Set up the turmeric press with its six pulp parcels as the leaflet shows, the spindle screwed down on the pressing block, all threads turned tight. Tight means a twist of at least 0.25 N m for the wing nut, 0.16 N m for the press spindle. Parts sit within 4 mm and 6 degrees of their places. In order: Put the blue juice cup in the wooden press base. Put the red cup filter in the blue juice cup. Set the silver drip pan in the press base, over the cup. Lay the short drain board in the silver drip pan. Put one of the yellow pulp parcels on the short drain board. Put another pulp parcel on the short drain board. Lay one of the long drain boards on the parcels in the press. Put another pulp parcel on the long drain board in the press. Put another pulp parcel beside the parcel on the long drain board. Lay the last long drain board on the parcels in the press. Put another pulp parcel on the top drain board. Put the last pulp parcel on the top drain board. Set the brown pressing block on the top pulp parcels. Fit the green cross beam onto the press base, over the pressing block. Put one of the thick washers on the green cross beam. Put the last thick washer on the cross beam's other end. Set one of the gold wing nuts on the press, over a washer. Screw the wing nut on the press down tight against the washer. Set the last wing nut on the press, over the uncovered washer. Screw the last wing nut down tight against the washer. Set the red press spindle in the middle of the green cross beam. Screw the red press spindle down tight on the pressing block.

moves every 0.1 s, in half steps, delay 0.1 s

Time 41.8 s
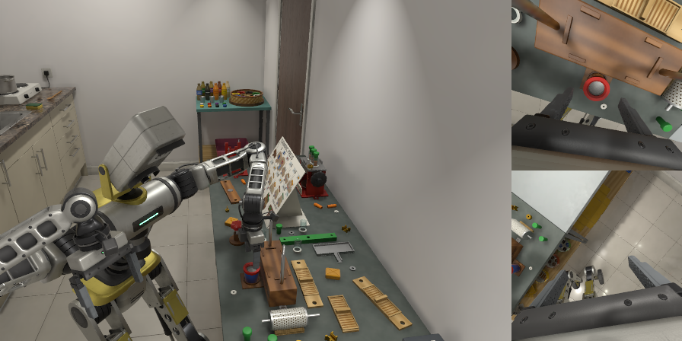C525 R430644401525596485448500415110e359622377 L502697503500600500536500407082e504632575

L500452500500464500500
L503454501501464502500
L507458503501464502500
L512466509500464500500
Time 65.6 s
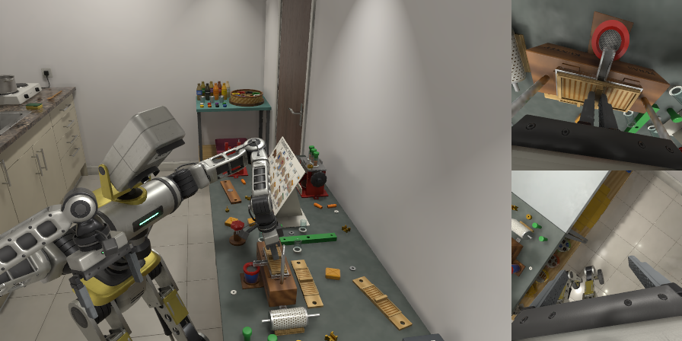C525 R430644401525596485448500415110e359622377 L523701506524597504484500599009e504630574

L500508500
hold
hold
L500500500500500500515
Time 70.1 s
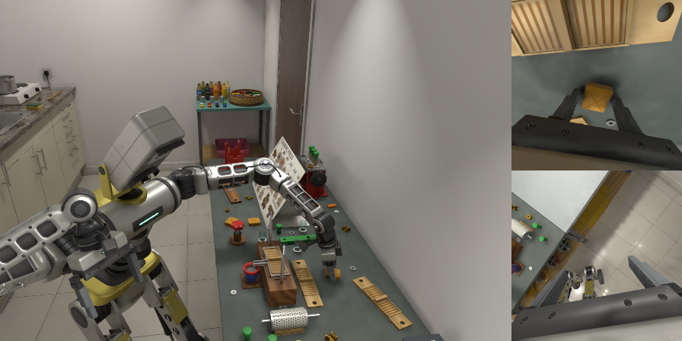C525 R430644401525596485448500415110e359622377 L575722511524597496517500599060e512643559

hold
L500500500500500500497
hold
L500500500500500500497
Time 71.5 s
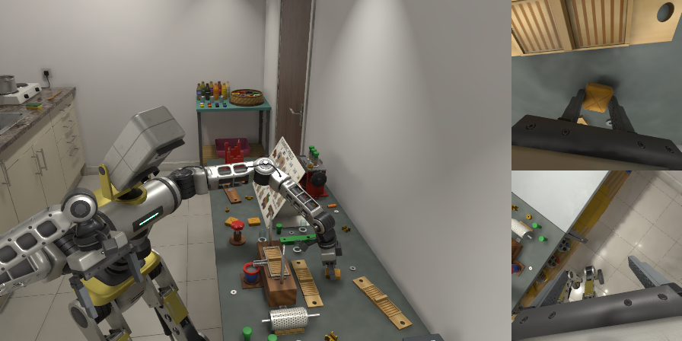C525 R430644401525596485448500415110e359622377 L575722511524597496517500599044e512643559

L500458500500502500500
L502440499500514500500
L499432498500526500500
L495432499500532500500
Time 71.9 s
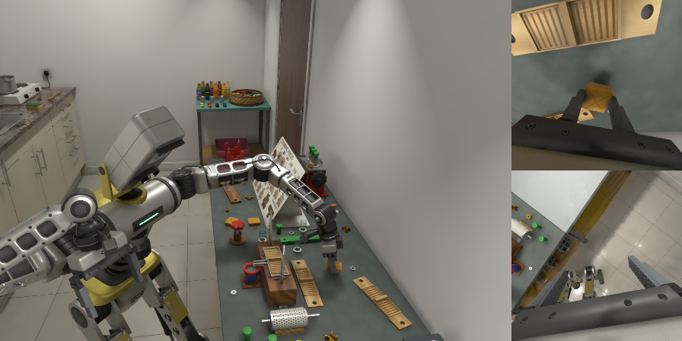C525 R430644401525596485448500415110e359622377 L575710510524597493527500596044e511639562

L491438496500534500500e490474518
L480450494500534500500
L466460490500536500500
L455470487500536500500
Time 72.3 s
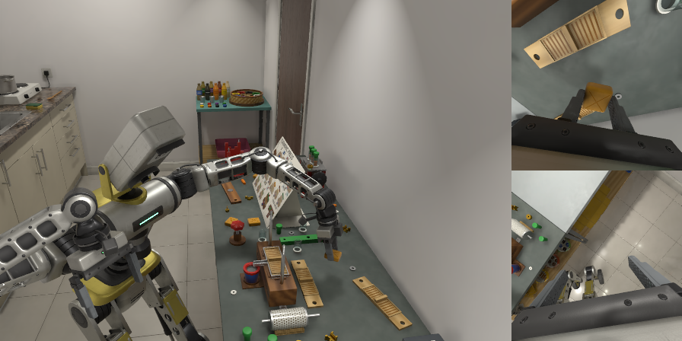C525 R430644401525596485448500415110e359622377 L571698509521597487552500586044e508635567

L447476485500534500500
L440482485500534500500
L434488484500534500500
L431490483500534500500
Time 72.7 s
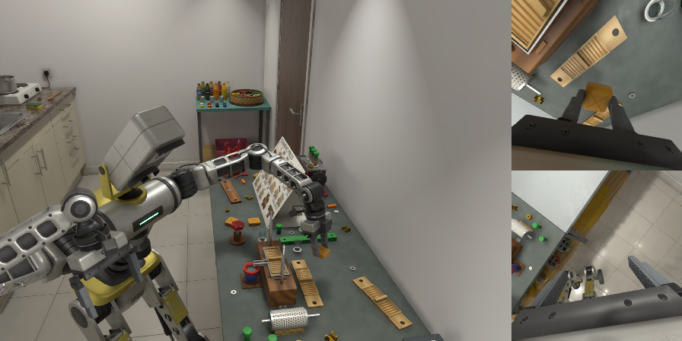C525 R430644401525596485448500415110e359622377 L559694506518597483570500571044e506634572

L432490485501536502500
L432490485501536502500
L433488482498534501500
L431488483498534501500
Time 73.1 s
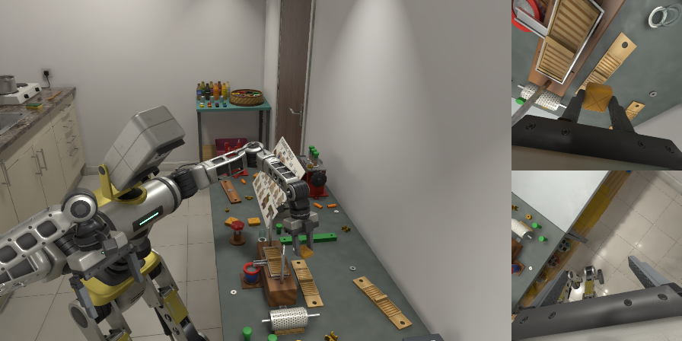C525 R430644401525596485448500415110e359622377 L542692502512597478588500547044e502635578

L432490485501534502500
L437492484501532502500e494492506
L442492486500530500500
L454496490500524500500
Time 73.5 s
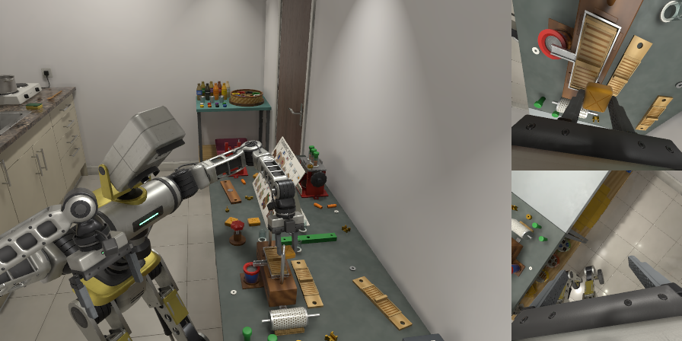C525 R430644401525596485448500415110e359622377 L528690499506597476597500523044e501634580

L468504494500516500500
L484514496
L495520499
L500514500499500503500
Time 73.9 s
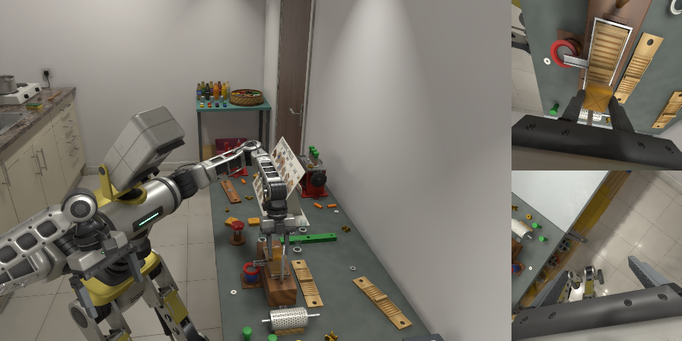C525 R430644401525596485448500415110e359622377 L524692498505597476599499516044e501634580

hold
L500500500500500500500
hold
hold
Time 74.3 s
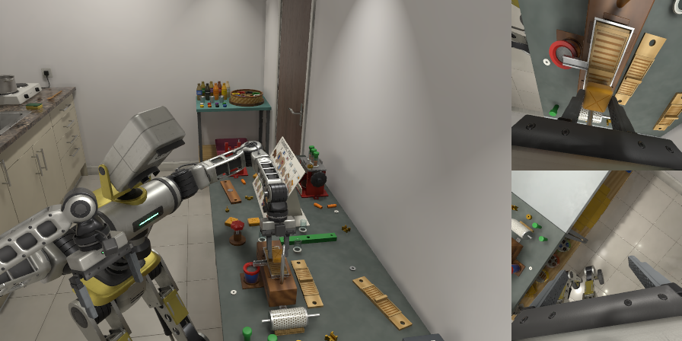C525 R430644401525596485448500415110e359622377 L524693498504597475599500516044e501635580

hold
L500512500500498500500
L500522500
L500524500500498500500
L500520500
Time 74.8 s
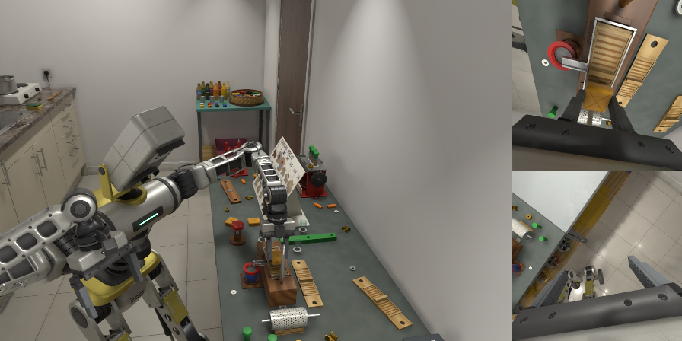C525 R430644401525596485448500415110e359622377 L524696498504597476599500517044e501636580

L499518498
L502518499
L500516500
L500512500
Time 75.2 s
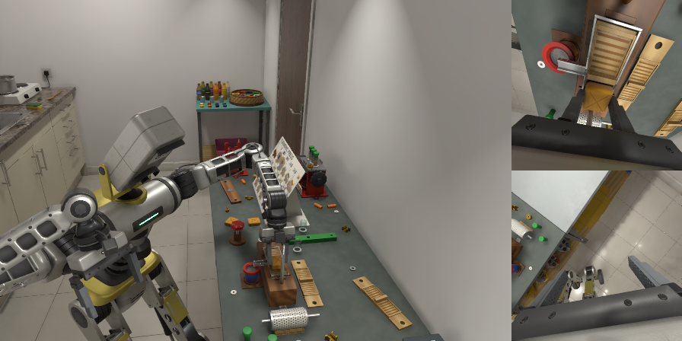C525 R430644401525596485448500415110e359622377 L524700498504597476598500517044e502637580

L500506500
L500502500
hold
hold
L500500500500500500513
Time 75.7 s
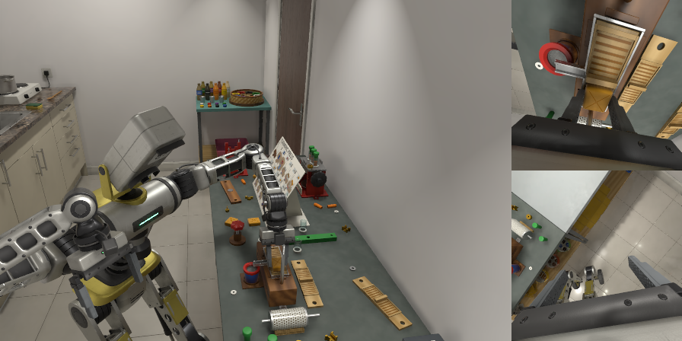C525 R430644401525596485448500415110e359622377 L524701498504597476598500517044e502637580

hold
hold
hold
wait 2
L500482500
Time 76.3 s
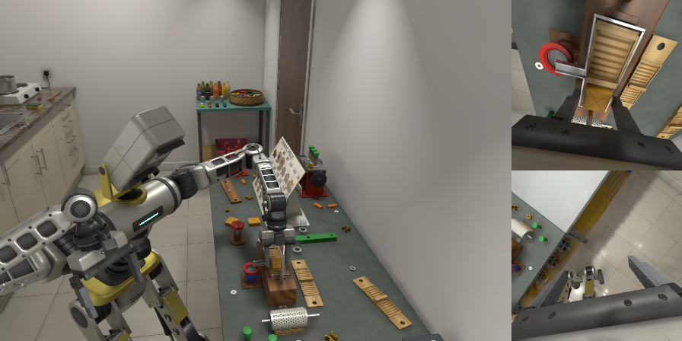C525 R430644401525596485448500415110e359622377 L524701498504597476598500517057e502637580

L501460502500498500500
L507438503503490501500
L514422503505480501510e499468491
L519416505508474502500e502464485
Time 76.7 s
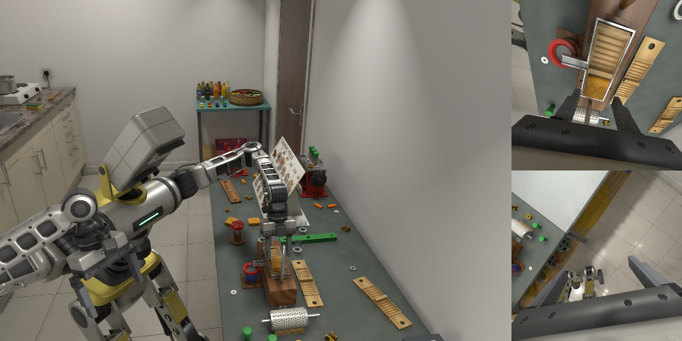C525 R430644401525596485448500415110e359622377 L525691498505597477597500523059e501635580

L520416506508470502500e503464482
L521418508509468504500e502462480
L521420508508468505500
L518428506507472503500
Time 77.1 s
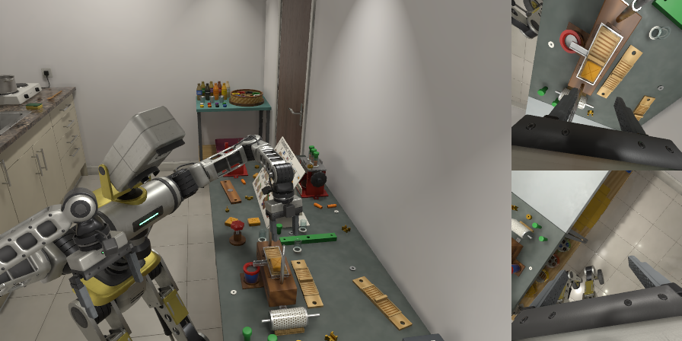C525 R430644401525596485448500415110e359622377 L529672500507599485589500545067e501627576

L515440505507478503500
L511458503504484502500
L508474502503490501500
hold
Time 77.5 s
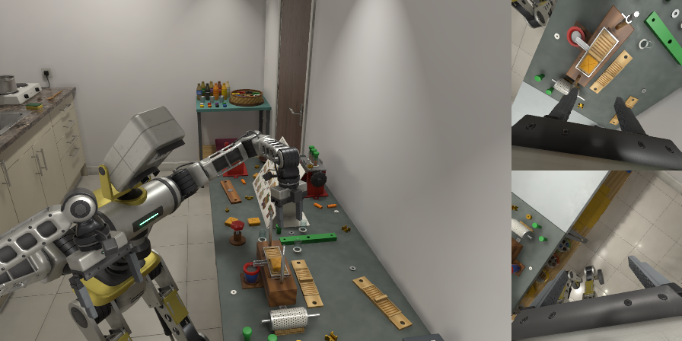C525 R430644401525596485448500415110e359622377 L532660501507599490581500559067e502621572

L500498500
hold
hold
B500500503
B500500511
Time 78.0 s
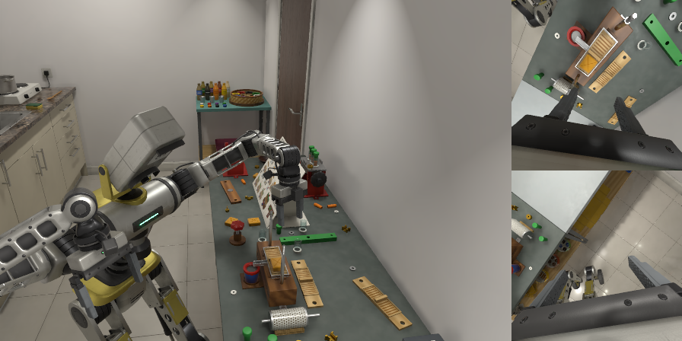C525 R430644401525596485448500415110e359622377 L532660501507599490581500559067e502621572

B500500523
L501500502 B500500535
R503500501 B500500546
L499500503 B500500556
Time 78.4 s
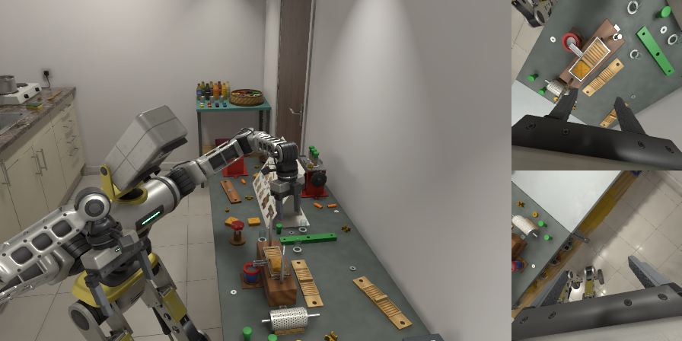C525 R438644403526596487455500411110e367622374 L532660512508599491576500565067e497621578

B500500563
L501500502 B500500569
B500500573
L501500502500498500500 B500500575
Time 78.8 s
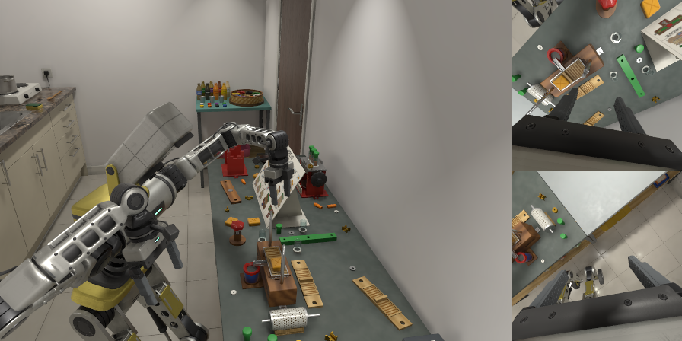C525 R459644414528596493477500403110e399621370 L525660542510599493559500581067e474621599

R500500502 B500500575
B500500573
B500500569
L500500498 B500500563
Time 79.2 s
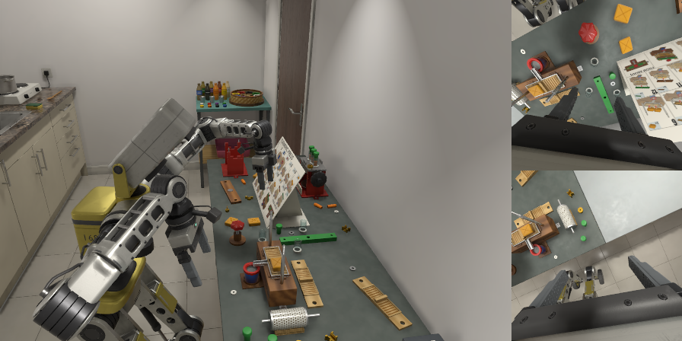C525 R474644428529596499497500400110e421621372 L513660566512599495541500591067e455621611

B500500555
B500500546
R498500498 B500500536
L500500498 B500500524
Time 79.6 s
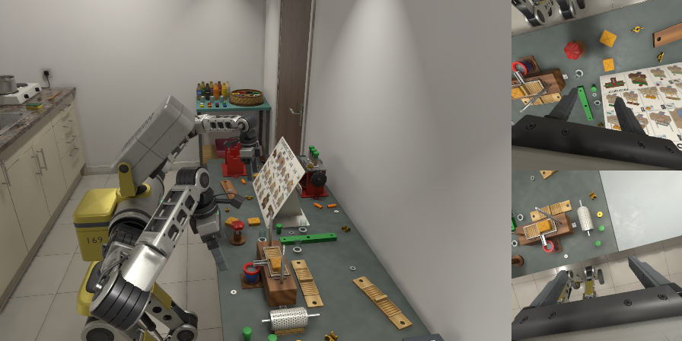C525 R485644442529596504514500401110e446621378 L500660584512599497524500597067e431621619

B500500512
R500500498 L502500498500502500500
L502500498
hold
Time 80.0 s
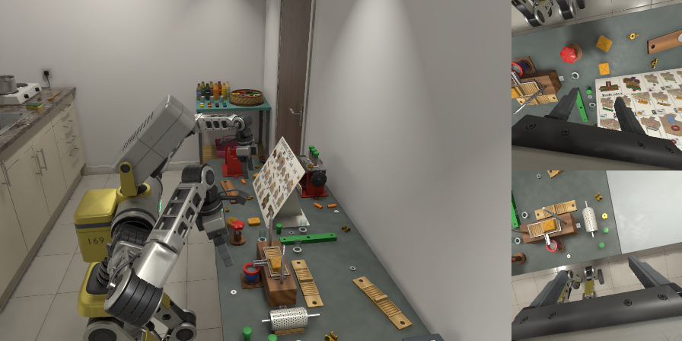C525 R486644443529596505516500401110e448622379 L498660586512599497523500597067e429621619

hold
L500504500
L504520503500496502500
L505540507502488502500
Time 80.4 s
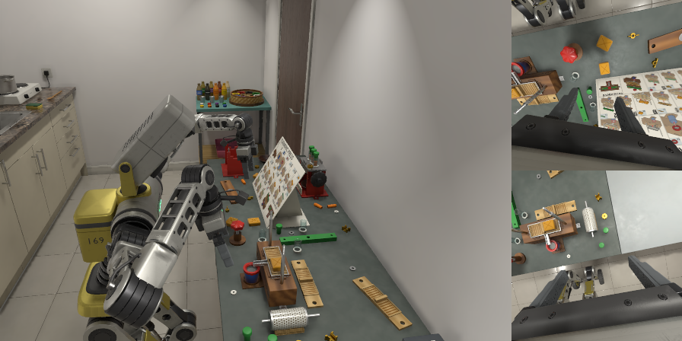C525 R486644443529596505516500401110e448622379 L499662586512599497522500598067e429621619

L508566512501482504500
L512586514499478506500
L513598516501476508500
L514600515501474506500e518522499
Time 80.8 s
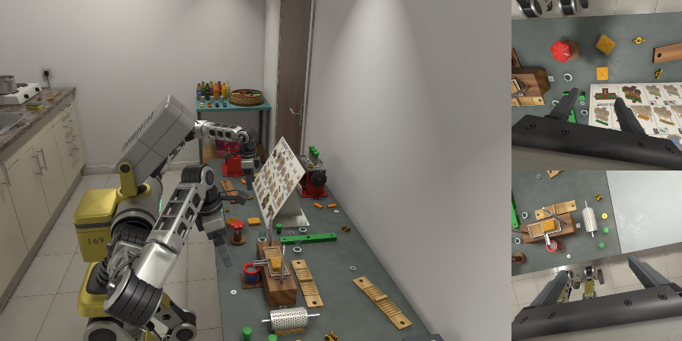C525 R486644443529596505516500401110e448622379 L501677588508600499508500600067e431625620

L514600515501474506500
L514596515499474506500
L512588512499478506500
L509574510499482506500
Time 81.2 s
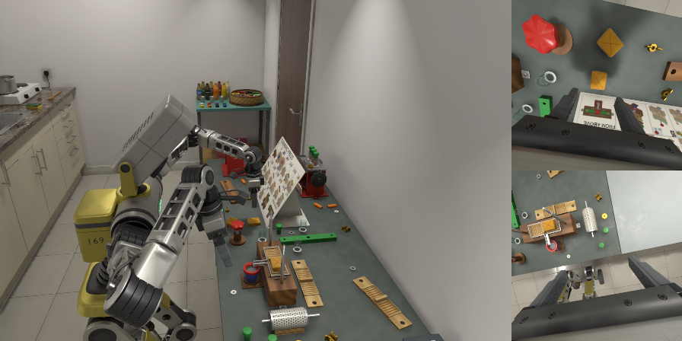C525 R486644443529596505516500401110e448622379 L504699591503600500488500599067e436631620

L505550505499486504500
L502530502500492500500
L500514500500496500500
hold
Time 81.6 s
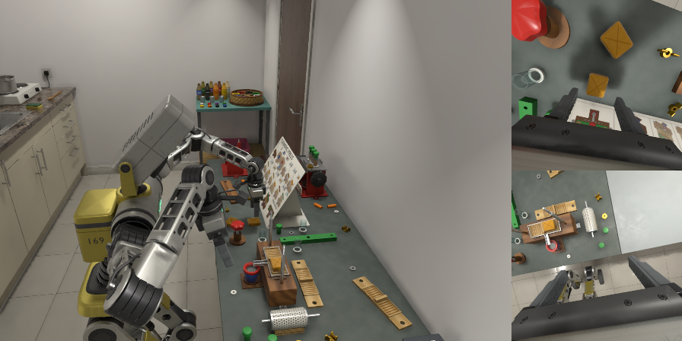C525 R486644443529596505516500401110e448622379 L504709592500600500479500598067e439636619

hold
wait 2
L498520500
L498540502
L498550502e509514497
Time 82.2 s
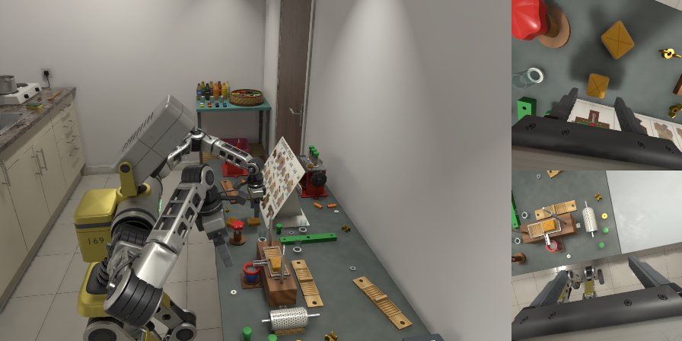C525 R486644443529596505516500401110e448622379 L504712592500600500479500598067e440637619

L498548500e511512496
L500540500e507508497
L500530502e507508497
L500514500e500504500
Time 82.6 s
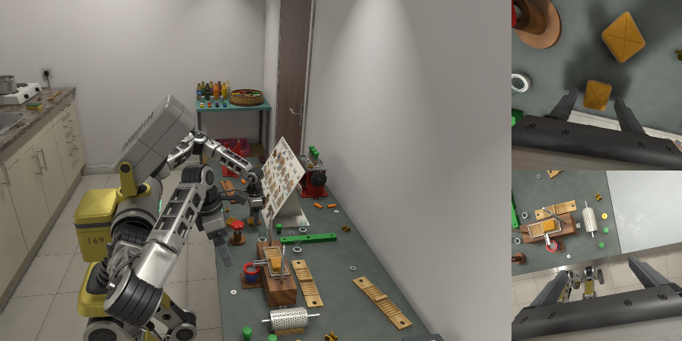C525 R486644443529596505516500401110e448622379 L504721592500600500479500598067e442639618

Le498504502
hold
hold
hold
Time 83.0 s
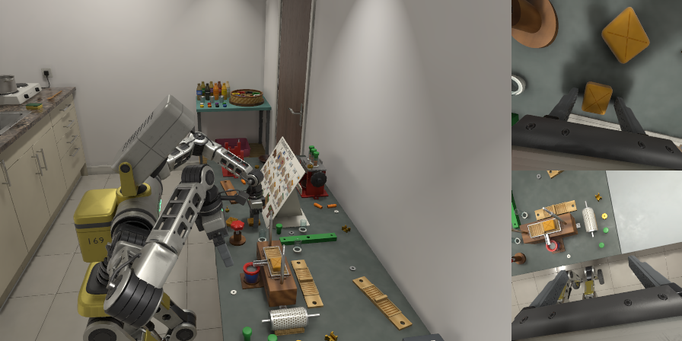C525 R486644443529596505516500401110e448622379 L504723592500600500479500598067e442640618

L500500500500500500497
hold
hold
L500500500500500500497
hold
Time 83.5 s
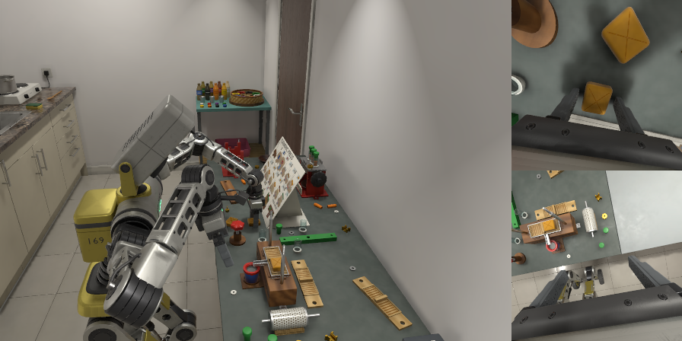C525 R486644443529596505516500401110e448622379 L504723592500600500479500598061e442640618

L500500500500500500497
hold
L500500500500500500497
hold
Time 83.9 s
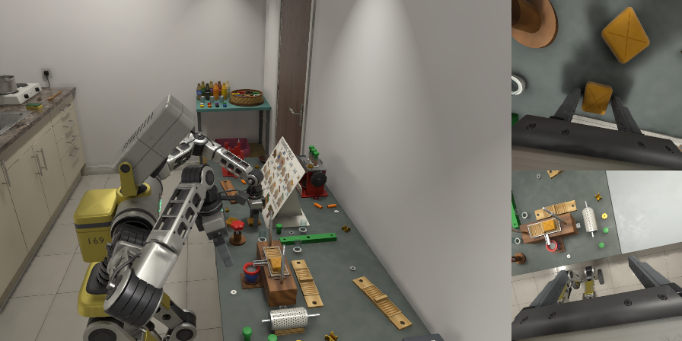C525 R486644443529596505516500401110e448622379 L504723592500600500479500598058e442640618

L500500500500500500497
hold
L500500500500500500497
hold
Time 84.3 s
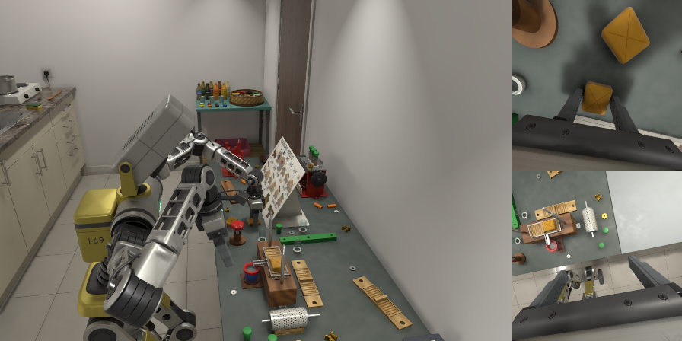C525 R486644443529596505516500401110e448622379 L504723592500600500479500598049e442640618

L500500500500500500497
hold
L500500500500500500497
hold
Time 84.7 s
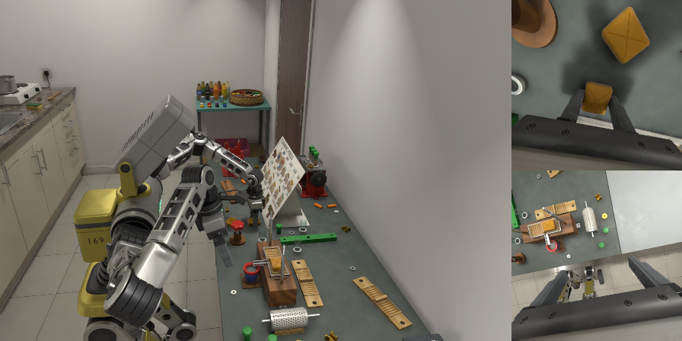C525 R486644443529596505516500401110e448622379 L504723592500600500479500598046e442640618

hold
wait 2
L500478500
L500452500500502500500
L500424500500514500500
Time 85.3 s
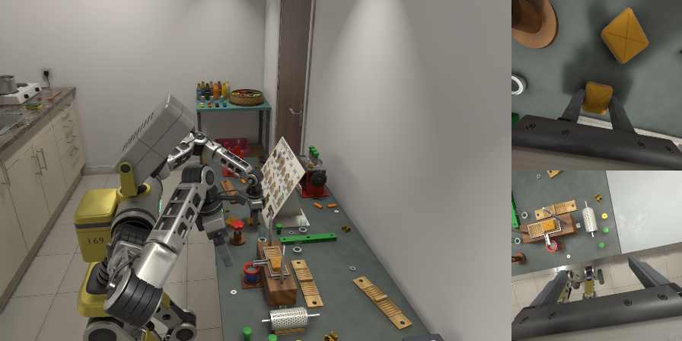C525 R486644443529596505516500401110e448622379 L504721593500600500479500598044e441639618

L501406496500524500500
L506402477500530500500
L510408455500534500500e513460484
L515418436500534500500e527458474
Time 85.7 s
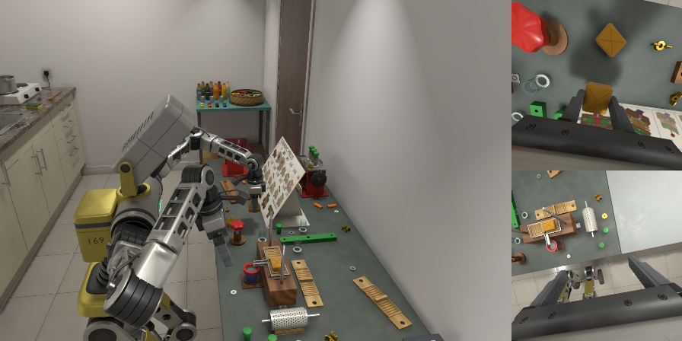C525 R486644443529596505516500401110e448622379 L504702590501600500495500600044e439633619

L517428424500534500500
L518436418500534502500
L519440414500532502500
L519440410500530500500
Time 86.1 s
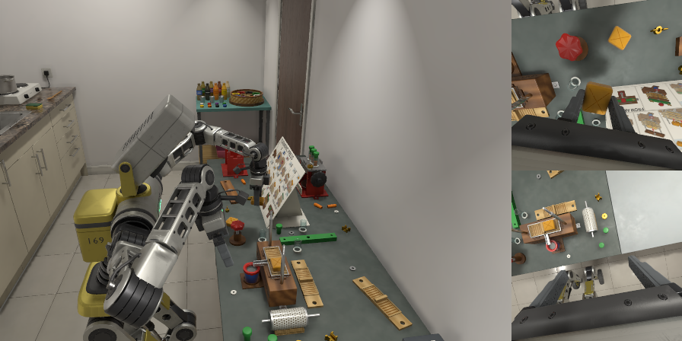C525 R486644443529596505516500401110e448622379 L508683572500600500525500597044e449623609

L519440412500530500500
L521442412500532500500
L521442412500532500500e537468435
L519440412500532500500e534468431
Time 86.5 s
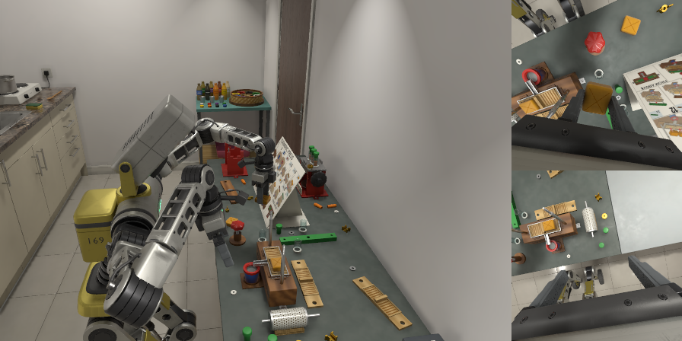C525 R486644443529596505516500401110e448622379 L513670552500600500547500588044e458617596

L519440412500532500500e533472426
L521442412500532500500
L521444412500532498500
L518458418500534500500
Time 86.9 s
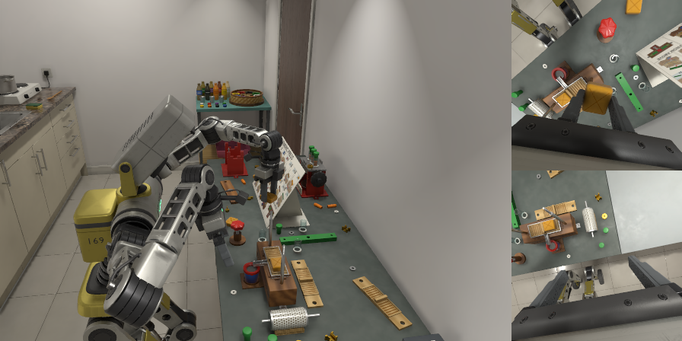C525 R486644443529596505516500401110e448622379 L517658535500600500565500576044e464612583

L517478426500536500500
L514510440498536500500
L512540455498536500500
L506572475500536498500
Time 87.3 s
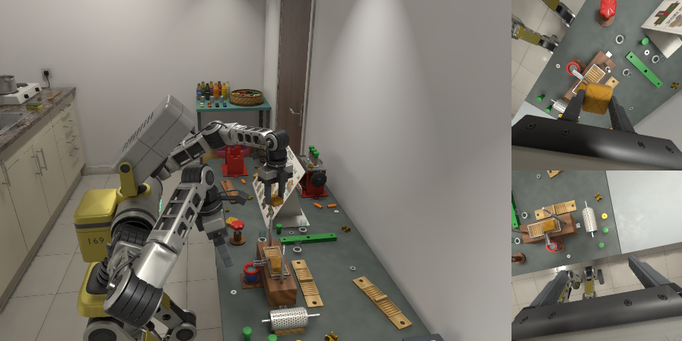C525 R486644443529596505516500401110e448622379 L521655517500600500585500552044e470614566

L504594489500534498500
L503604496500532500500
L500606500500530500500
L498596500500528500500
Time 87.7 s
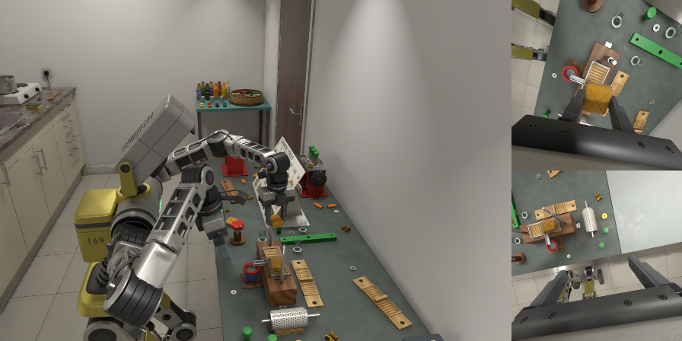C525 R486644443529596505516500401110e448622379 L521673514500600500595500531044e473621568

L500582500500522500500
L502558500500512500500e503522505
L500536500
L498514500
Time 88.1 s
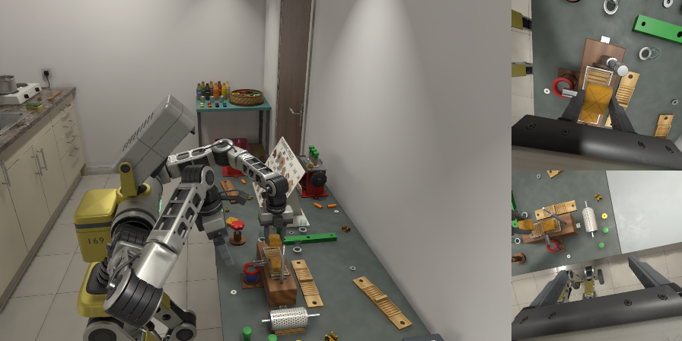C525 R486644443529596505516500401110e448622379 L521692515500600500599500515044e475630570

hold
hold
hold
hold
L500512500
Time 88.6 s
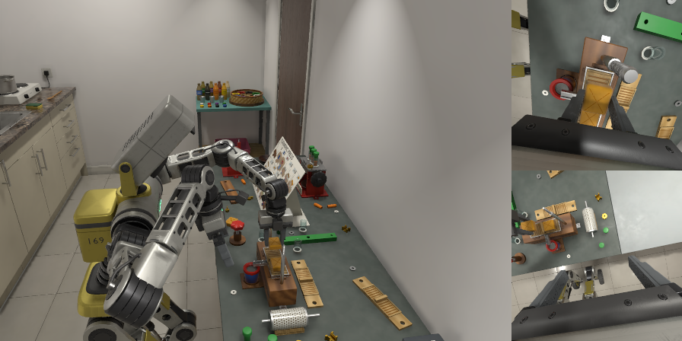C525 R486644443529596505516500401110e448622379 L521693514500600500599500515044e475630570

L500524500500498500500
L498526500
L498522500498498500500
L500520500
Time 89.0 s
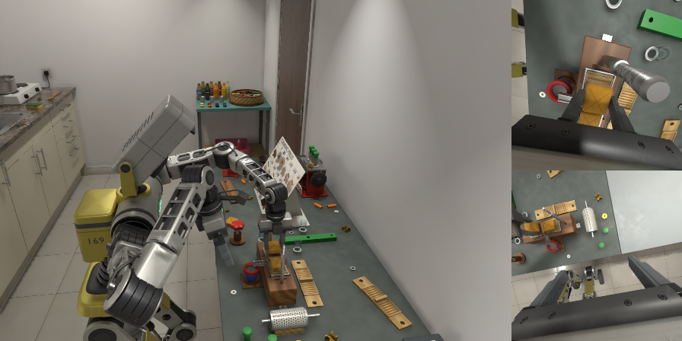C525 R486644443529596505516500401110e448622379 L521698514500600500599500517044e476633570

L500518500
L500516500
L500512500
L500506500
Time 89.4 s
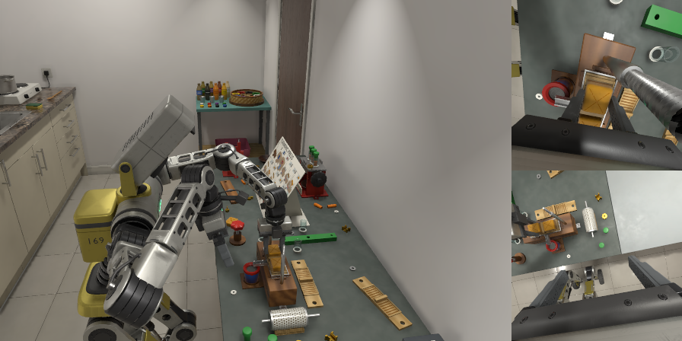C525 R486644443529596505516500401110e448622379 L521702514500600499599500517044e476634570

L500502500
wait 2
L500500500502500500513
hold
L500500500500500500500
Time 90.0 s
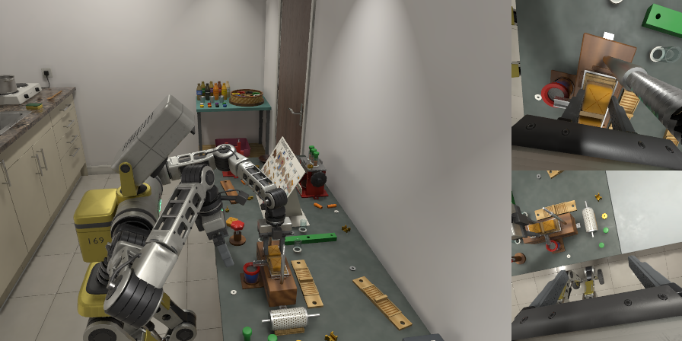C525 R486644443529596505516500401110e448622379 L521702514500600500599500517049e476635570

hold
hold
hold
L500480500
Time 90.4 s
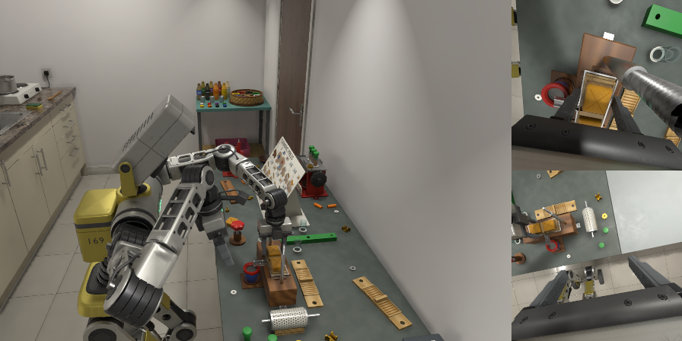C525 R486644443529596505516500401110e448622379 L521702514500600500599500517057e476635570

L500456500500502500500
L500432500502512500500
L500420502504522501500
L500414502506530501500
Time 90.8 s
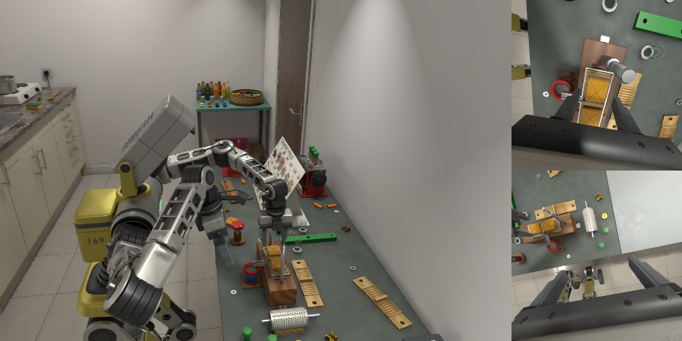C525 R486644443529596505516500401110e448622379 L521688515500600501600500508057e475628569

L495416505506534501500
L487424514506534499500
L480436523508534499500
L470448535508534499500
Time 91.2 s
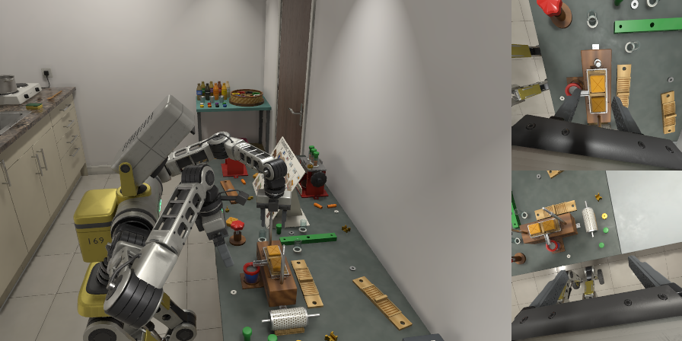C525 R486644443529596505516500401110e448622379 L518671518501600506598500482057e472620570

L460456544506534499500
L452464553506534499500
L448472556507534497500e463476563
L445476560507534497500
